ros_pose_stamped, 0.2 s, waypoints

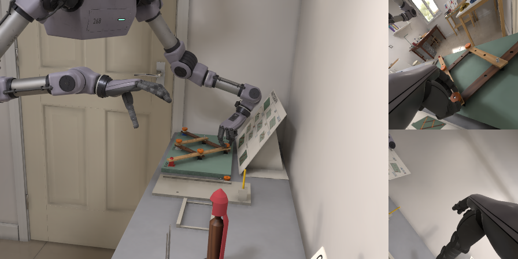R 351 -149 346, 70 7 -71, 60 48 64, 96, tips 15 -12 123, 26 105 124, 5 106 125, -16 106 122, -40 102 103. L 330 474 63, 1 0 -100, 48 88 0, 18, tips 15 -31 124, 22 -64 125, 5 -64 124, -12 -43 56, -28 -40 51. Base. Camera 1007 -1144 690, -44 84 -31, 88 48 6
right_pose: {position: {x: 0.3512, y: -0.1492, z: 0.3460}, orientation: {x: 0.458, y: 0.802, z: 0.224, w: 0.311}}
right_gripper: {position: 0.0960}
right_thumb: {thumb_x: 0.0150, thumb_y: -0.0121, thumb_z: 0.1231}
right_index: {index_x: 0.0259, index_y: 0.1055, index_z: 0.1244}
right_middle: {middle_x: 0.0050, middle_y: 0.1064, middle_z: 0.1253}
right_ring: {ring_x: -0.0161, ring_y: 0.1062, ring_z: 0.1217}
right_little: {little_x: -0.0397, little_y: 0.1020, little_z: 0.1032}
left_pose: {position: {x: 0.3303, y: 0.4736, z: 0.0629}, orientation: {x: 0.248, y: 0.969, z: -0.001, w: 0.004}}
left_gripper: {position: 0.0182}
left_thumb: {thumb_x: 0.0151, thumb_y: -0.0308, thumb_z: 0.1235}
left_index: {index_x: 0.0220, index_y: -0.0645, index_z: 0.1252}
left_middle: {middle_x: 0.0050, middle_y: -0.0635, middle_z: 0.1244}
left_ring: {ring_x: -0.0118, ring_y: -0.0427, ring_z: 0.0555}
left_little: {little_x: -0.0277, little_y: -0.0399, little_z: 0.0507}
base: {forward: 0.0000, left: 0.0000, turn_left: 0.000}

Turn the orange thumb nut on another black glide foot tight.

right_pose: {position: {x: 0.3508, y: -0.1491, z: 0.3458}, orientation: {x: 0.457, y: 0.803, z: 0.225, w: 0.309}}
right_index: {index_x: 0.0259, index_y: 0.1054, index_z: 0.1244}
right_middle: {middle_x: 0.0050, middle_y: 0.1063, middle_z: 0.1253}
right_ring: {ring_x: -0.0161, ring_y: 0.1062, ring_z: 0.1218}
left_pose: {position: {x: 0.3309, y: 0.4728, z: 0.0633}, orientation: {x: 0.381, y: 0.924, z: -0.003, w: -0.002}}
left_gripper: {position: 0.0036}
left_thumb: {thumb_x: 0.0163, thumb_y: -0.0468, thumb_z: 0.1185}
left_index: {index_x: 0.0210, index_y: -0.0549, index_z: 0.1223}
left_middle: {middle_x: 0.0050, middle_y: -0.0570, middle_z: 0.1220}
left_ring: {ring_x: -0.0116, ring_y: -0.0425, ring_z: 0.0556}
left_little: {little_x: -0.0275, little_y: -0.0398, little_z: 0.0510}
base: {forward: -0.0001, left: -0.0003, turn_left: 0.000}
